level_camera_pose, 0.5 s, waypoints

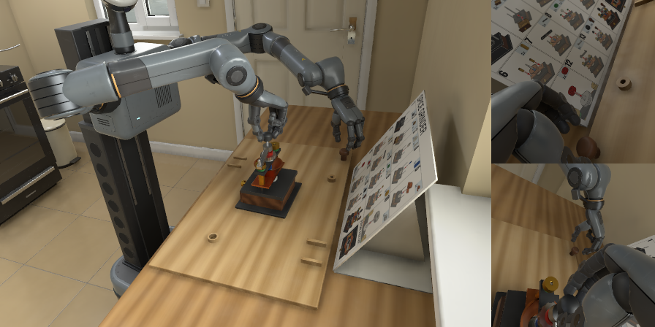R 26 404 806, -1 100 1, 79 0 62, 20, tips 17 27 123, 25 64 125, 6 62 125, -13 42 57. L 266 535 977, 0 100 0, -48 0 88, 41, tips 16 -18 124, 26 -76 125, 6 -76 125, -13 -40 66. Base. Camera 610, -3 52 85, 100 7 0
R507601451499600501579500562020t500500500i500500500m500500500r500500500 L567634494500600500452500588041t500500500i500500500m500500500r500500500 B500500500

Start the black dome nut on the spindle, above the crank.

R507604451499600504579498562005t501512497i500494499m500493497r500499501 L567634494500600500452500588042
